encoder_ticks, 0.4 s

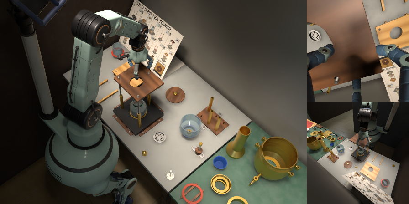R joints -12 7 123 -3 44 -20, 361 74 1015, -1 -1 -100, 83 56 -2, 79, tips 0 -53 146, 40 19 146, -40 20 146. Torso joints 290. Base. Camera -330 -695 2256, 40 39 -83, 70 -71 1
1914,2129,3443,2016,2552,1816,79,0,-53,146,40,19,146,-40,20,146,290,0,0,2048

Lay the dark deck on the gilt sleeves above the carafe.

1912,2147,3448,2012,2531,1822,64,0,-19,139,19,-2,137,-17,-6,135,290,0,0,2048
